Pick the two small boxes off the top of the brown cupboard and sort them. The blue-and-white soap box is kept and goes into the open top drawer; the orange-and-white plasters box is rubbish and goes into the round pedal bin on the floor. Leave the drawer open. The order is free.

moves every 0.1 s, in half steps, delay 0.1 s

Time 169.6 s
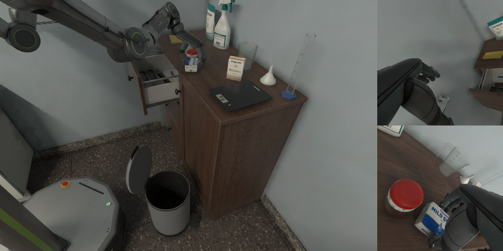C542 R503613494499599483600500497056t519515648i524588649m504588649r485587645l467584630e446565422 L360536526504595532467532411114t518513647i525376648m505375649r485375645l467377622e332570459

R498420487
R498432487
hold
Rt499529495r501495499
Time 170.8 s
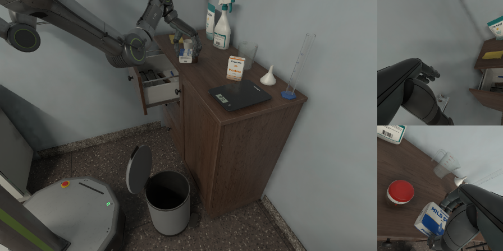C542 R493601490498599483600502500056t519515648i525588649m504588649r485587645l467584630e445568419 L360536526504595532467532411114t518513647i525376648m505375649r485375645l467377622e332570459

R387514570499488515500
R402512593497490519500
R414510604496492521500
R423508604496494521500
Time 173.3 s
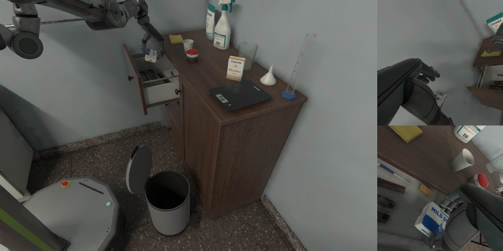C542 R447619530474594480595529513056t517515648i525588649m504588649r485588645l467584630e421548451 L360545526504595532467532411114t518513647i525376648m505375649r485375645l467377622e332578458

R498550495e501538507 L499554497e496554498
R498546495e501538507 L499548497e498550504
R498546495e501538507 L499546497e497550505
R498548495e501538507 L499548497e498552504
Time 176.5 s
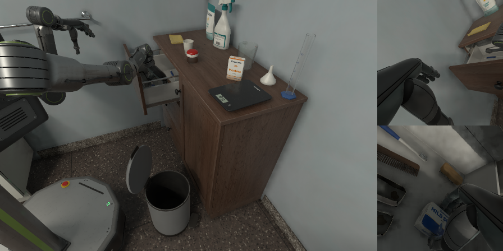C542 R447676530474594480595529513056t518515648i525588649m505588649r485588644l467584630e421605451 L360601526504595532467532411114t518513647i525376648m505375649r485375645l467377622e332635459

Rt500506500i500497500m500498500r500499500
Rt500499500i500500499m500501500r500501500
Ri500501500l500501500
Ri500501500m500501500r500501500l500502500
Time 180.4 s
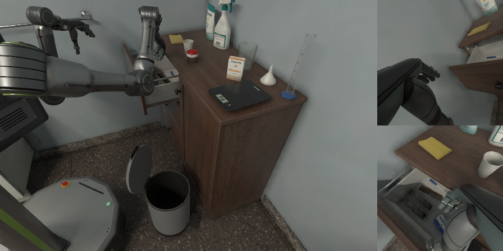C542 R442616531444582509569540561075t518510648i525602649m505602649r485602645l467604630e445611439 L360601526504595532467532411114t518513647i525376648m505375649r485375645l467377622e332635459

R566418469508488493500t500505500i500495500m500495500r500495500l500494500
R583414462508488493500t500504500i500495500m500495500r500495500l500495500
R594420454506488492500t500503500i500495500m500496500
R600428451505488491500t500499500i500499500m500499500r500497500
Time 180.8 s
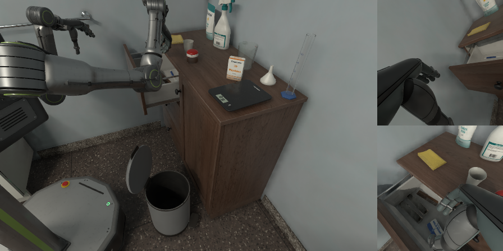C542 R453604526447584509566534567058t518518648i525594649m505594649r485594645l467595630e456604437 L360601526504595532467532411114t518513647i525376648m505375649r485375645l467377622e332635459

R603436445505488491500t500507500i500497500m500498500
R606446445504488488500t500501500i500499500
R607454441504488488500t500503500i500498500
R610460440503488486500t500499500
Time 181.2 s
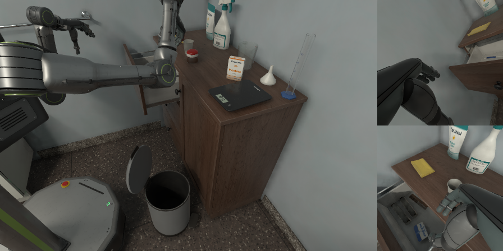C542 R470593518451587508563529572050t518522648i525590649m505591649r485591645l467594630e470595429 L360601526504595532467532411114t518513647i525376648m505375649r485375645l467377622e331635459

R611466438503490486500
R611472438502490483500
R610478436503490481500
R610482436505488478500i500501500
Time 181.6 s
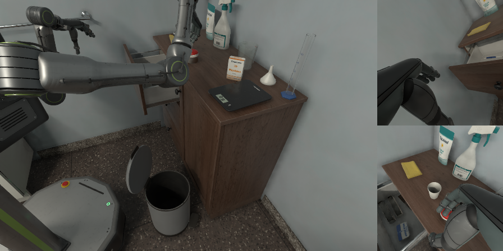C542 R490588507457590507560523577051t518522648i525590649m505590649r485591645l467594630e482588419 L360601526504595532467532411114t518513647i525376648m505375649r485375645l467377622e331635459

R608484435505488478500
R609482433506488476500
R608482432504490475500
R606478431506490471500
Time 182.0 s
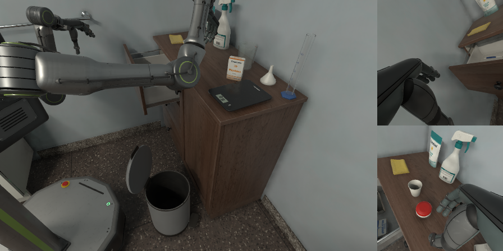C542 R510585496469595506556513582051t518522648i525590649m505590649r485591645l467594630e491583408 L360601526504595532467532411114t518513647i525376648m505375649r485375645l467377622e331635460

R604476430506488471500
R605472428507486470500
R603470428507486470500
R602470429507486470500
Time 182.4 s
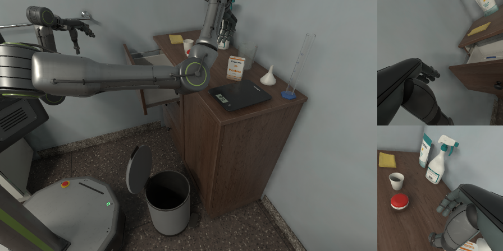C542 R529582485484598508551502586051t518522648i525590649m505590649r485591645l467594630e498579395 L360601526504595532467532411114t518513647i525376648m505375649r485375645l467377622e331635460

R597478431506486471500
R582500443506488476500
R560522459503490481500
R533526476
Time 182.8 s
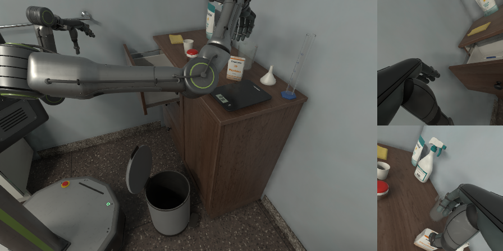C542 R547579473500599510543491590051t518521648i525590649m505590649r485591645l467594630e503574382 L360601526504595532467532411114t518513647i525376648m505375649r485375645l467377622e331635460

R513516489501498494500
hold
R496498498
hold
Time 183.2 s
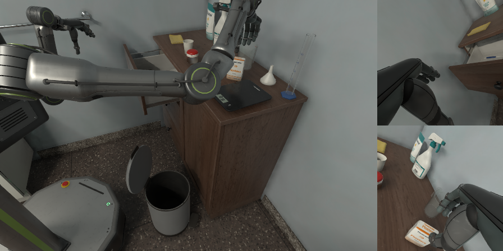C542 R552583471505599511540488591051t518521648i525590649m505590649r485591645l467594630e504576378 L360601526504595532467532411114t518513647i525376648m505375649r485375645l467377622e331635460

hold
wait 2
R494494499
hold
hold
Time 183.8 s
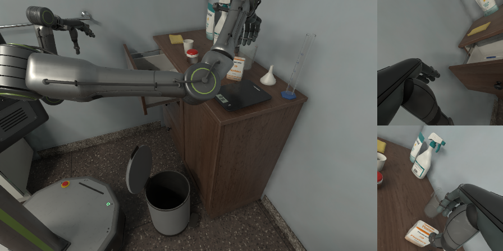C542 R552583471505599511541488591051t518521648i525590649m505590649r485591645l467594630e504576378 L360601526504595532467532411114t518513647i525376648m505375649r485375645l467377622e331635460

hold
hold
R498520499
R497544501
R499570502500498500500
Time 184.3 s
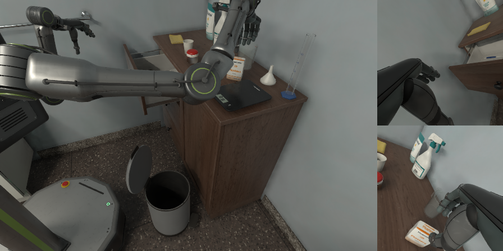C542 R551583471505599511541488591051t518521648i525590649m505590649r485591645l467594630e504576378 L360601526504595532467532411114t518513647i525376648m505375649r485375645l467377622e331635460

R501576503
R499568502
R497554501
R497538501
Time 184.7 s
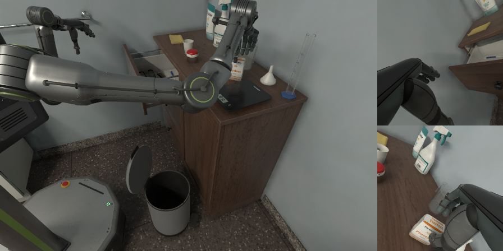C542 R552595471504599511540488591051t518521648i525590649m505590649r485591645l467594630e503583376 L360601526504595532467532411114t518513647i525376648m505375649r485375645l467377622e331635460

R498530499
R498518499
hold
R496500498
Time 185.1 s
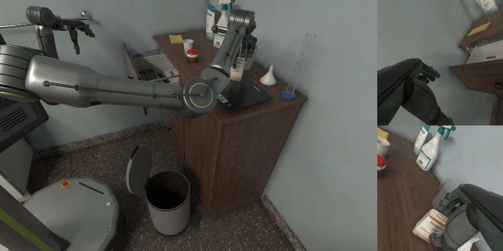C542 R552602472505599511540488591051t518521648i525590649m505590649r485591645l467594630e502586375 L360601526504595532467532411114t518513647i525376648m505375649r485375645l467377622e331635460

hold
hold
Rt500503500i500496500m500496500r500497500l500495500
Rt500504500i500495500m500495500r500495500l500494500
Rt500504500i500495500m500495500r500495500l500494500
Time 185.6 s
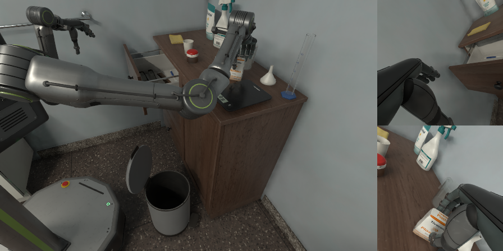C542 R552602472505599511540488591047t518523648i525588649m505588649r485589645l467590630e502586375 L360601526504595532467532411114t518513647i525376648m505375649r485375645l467377622e331635460

Rt500504500i500495500m500495500r500495500l500494500
Rt500503500i500495500m500495500r500495500l500495500
Rt500503500i500495500m500495500r500495500l500495500
Rt500504500i500495500m500495500r500495500l500495500
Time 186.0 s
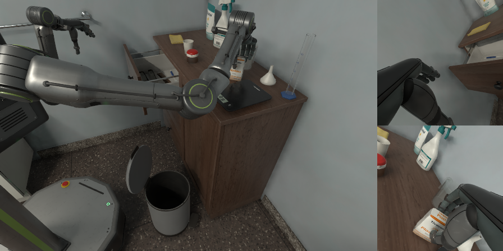C542 R552602472505599511540488591036t518527648i525582649m505581649r485582645l467583630e502586375 L360601526504595532467532411114t518513647i525376648m505375649r485375645l467377622e331635460

Rt500504500i500495500m500495500r500495500l500495500
Rt500504500i500495500m500495500r500495500l500495500
Rt500504500i500495500m500495500r500495500l500495500
Rt500504500i500495500m500495500r500495500l500495500
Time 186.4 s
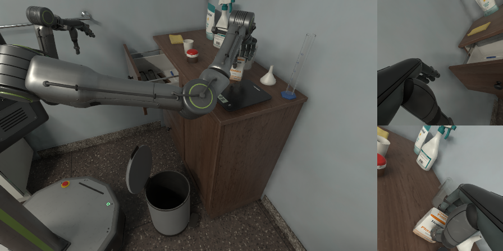C542 R552602472505599511540488591026t518532648i525575649m505575649r485576645l467577630e502586375 L360601526504595532467532411114t518513647i525376648m505375649r485375645l467377622e331635460

Rt500499500i500494500m500499500r500495500l500495500
Rt500506499i500497499m500499499r500495500
Rt501518495i500494497m500497498
Rt502528491i499490495m500494497r500497499
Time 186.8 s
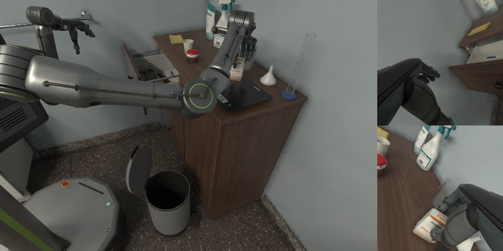C542 R552602472505599511540488591023t518531648i525572649m505572649r485571645l467571630e502586375 L360601526504595532467532411114t518513647i525376648m505375649r485375645l467377622e331635460

Rt502527491i499487495r500496498
R496490498i499485495m500493497l501499500
R496476498t501525492
R497456501t500525492r501497499
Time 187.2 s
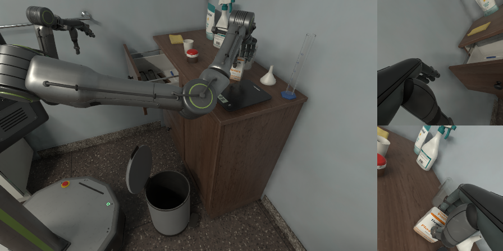C542 R552602472504599511540488591020t520535647i525573649m504572648r485570644l467570630e502586375 L360601526504595532467532411114t518513647i525376648m505375649r485375645l467377622e331635460

R497438501
R497426501
R497422501498500499500
R497434501
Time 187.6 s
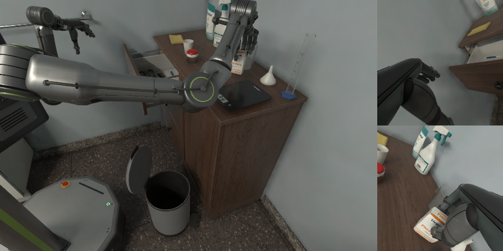C542 R552592472505599511540488591020t519535648i525573649m504572648r485570645l468570630e503582377 L360601526504595532467532411114t518513647i525376648m505375649r485375645l467377622e331635460

R497458501
hold
hold
hold
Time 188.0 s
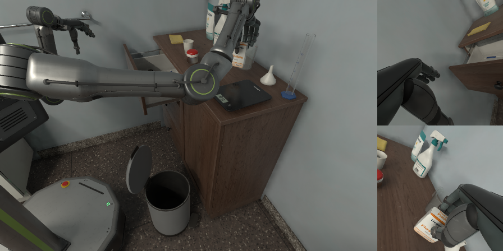C542 R552586472505599511540488591020t519535648i525573649m504572648r485570645l468570630e503577380 L360601526504595532467532411114t518513647i525376648m505375649r485375645l467377622e331635460

hold
R470496493502500505500t499525492
R441496487502500510500
R405494482503500515500
R382494479502498517500
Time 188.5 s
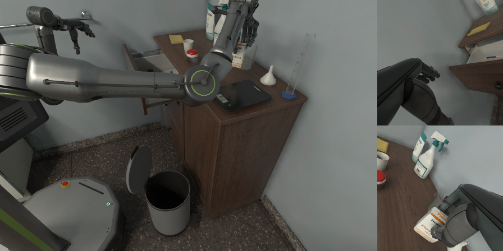C542 R548586472502599511540489591020t519535648i525573649m504572648r485570645l468570630e503578377 L360601526504595532467532411114t518513647i525376648m505375649r485375645l467377622e331635460

R367496478503498520500
R362498480502498522500
R360504479502500522500
R359510476502500522500
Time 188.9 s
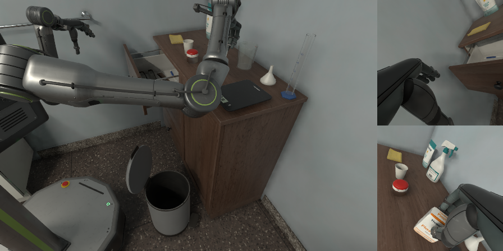C542 R527585469493599513541491591020t519535648i525573649m504572648r485570645l468570630e504581368 L360601526504595532467532411114t518513647i525376648m505375649r485375645l467377622e331635460

R361520473502500522500
R363530469502500522500
R369542465502502522500t498525491m501494498
R376556460501502521500
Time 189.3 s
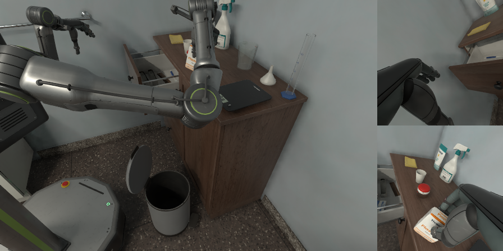C542 R504589465482597515542494591020t519535648i525573649m504572648r485570645l468570630e504583360 L360601526504595532467532411114t518513647i525376648m505375649r485375645l467377622e331635460

R389572453499504520500
R403586447498504517500
R421598440496504516500
R434606436495504513500
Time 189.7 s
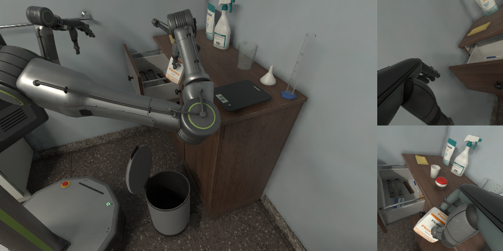C542 R484600458472595516545498590020t518535647i525573649m505572649r485571645l468570630e502589351 L360601526504595532467532411114t518513647i525376648m505375649r485375645l467377622e331635460

R447612434494506511500
R456616432495506509500
R466618431494506508500
R476620429495506506500
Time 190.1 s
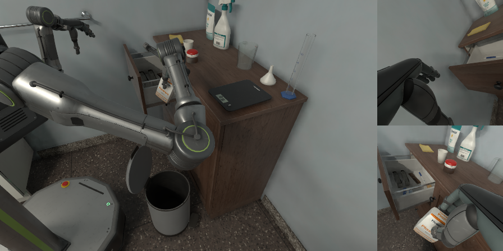C542 R474619447467593515547503588020t518535647i525573649m505572649r485571645l468570630e497598337 L360601526504595532467532411114t518513647i525376648m505375649r485375645l467377622e331635460

R482622430495506504500
R489624431496506503500
R494624434495508502500
R499626436496508500500
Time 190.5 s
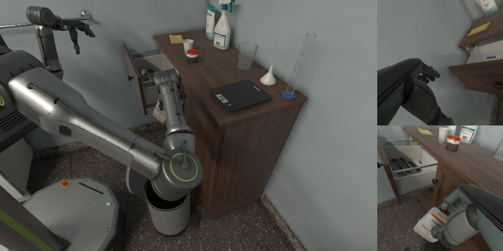C542 R471640436464592513550507586020t518535647i525573649m505572649r485571645l468570630e488608322 L360601526504595532467532411114t518513647i525376648m505375649r485375645l467377622e331635460

R502628440496508500500
R503630443496508500500
R504630445494508499500
R504630450495508497500
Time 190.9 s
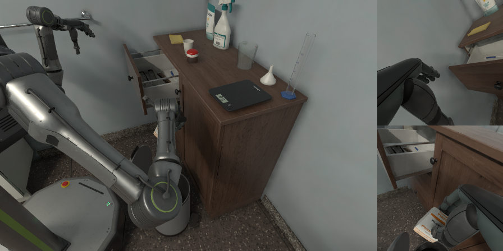C542 R471662425464592513554510584020t518535647i525573649m505572649r485571645l468570630e475620310 L360601526504595532467532411114t518513647i525376648m505375649r485375645l467377622e331635460

R502632454495508497500
R498634456495508497500
R494634461492508498500
R491634461492508498500
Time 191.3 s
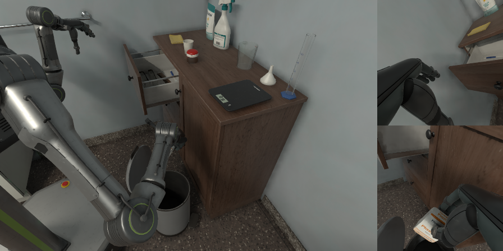C542 R472685417465593511558512581020t518535647i525573649m505572649r485571645l468570630e459632305 L360601526504595532467532411114t518513647i525376648m505375649r485375645l467377622e331635460

R485634463490506497500
R483636464490506497500
R478634468490504497500
R476634472490504497500
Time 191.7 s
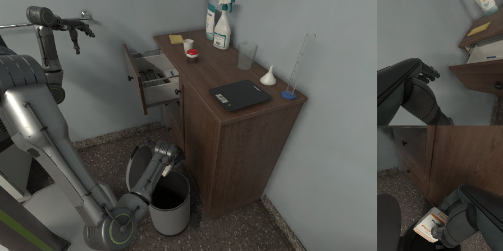C542 R470709411466594508561516578020t518535647i525573649m505572649r485571645l468570630e444643306 L360601526504595532467532411114t518513647i525376648m505375649r485375645l467377622e331635460

R477634475488504496500
R477636475487502495500
R480636478487502495500
R483638480488500494500
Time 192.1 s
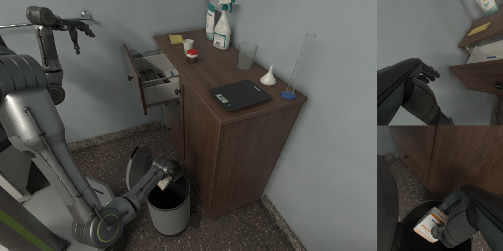C542 R467732406467594502563520575020t518535647i525573649m505572649r485571645l468570630e432651312 L360601526504595532467532411114t518513647i525376648m505375649r485375645l467377622e331635460

R488638485488500494500
R493636487488498494500
R497628494489496494500
R501620498494496495500
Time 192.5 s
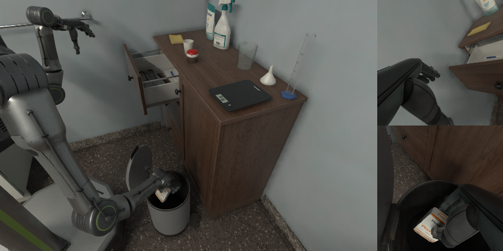C542 R465757403469595495563524574020t518535647i525573649m505572649r485571645l468570630e426657323 L360601526504595532467532411114t518513647i525376648m505375649r485375645l467377622e331635460

R501606503497496494500
R505590503497498494500
R504578505497498494500
R506566505497500494500
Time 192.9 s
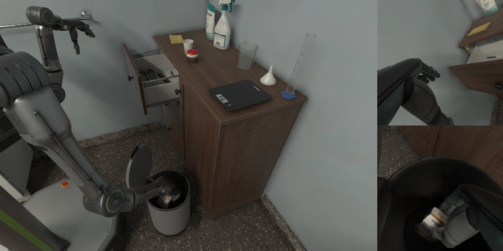C542 R465776403471595492562525575020t518535647i525573649m505572649r485571645l468570630e428660339 L360601526504595532467532411114t518513647i525376648m505375649r485375645l467377622e331635460

R505548503
R505530498496502495500
R504518497496502495500
R504516497
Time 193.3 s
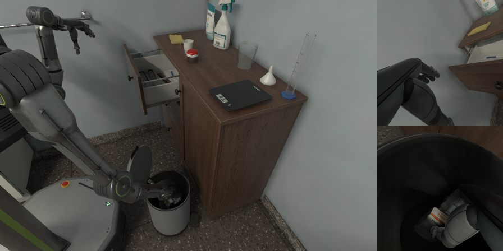C542 R466786403473596490562525574020t518535647i525573649m505572649r485571645l468570630e431660352 L360601526504595532467532411114t518513647i525376648m505375649r485375645l467377622e331635460

R504516497497502496500t498525492i500486496r500495498
R502516496497502496500
R502516501
R501516498497500496500
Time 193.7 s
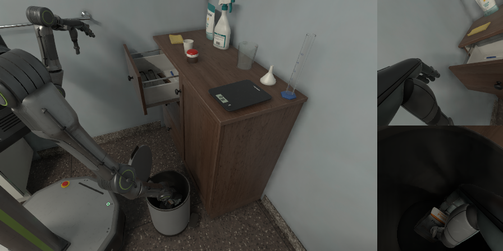C542 R467789403475596489564525573020t518535648i525573649m505572649r485571645l468570630e432660358 L360601526504595532467532411114t518513647i525376648m505375649r485375645l467377622e331635460

R505512498497500496500
Re512492542
hold
hold
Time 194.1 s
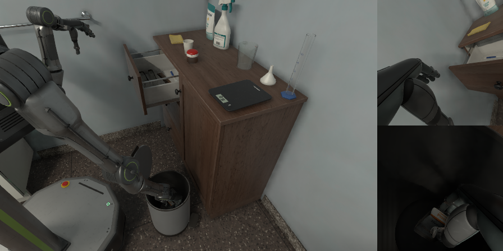C542 R467792402476596488564525573020t518534648i525572649m505572649r485571645l468570630e435658368 L360601526504595532467532411114t518513647i525376648m505375649r485375645l467377622e331635460

R499496497498500499500
hold
hold
hold
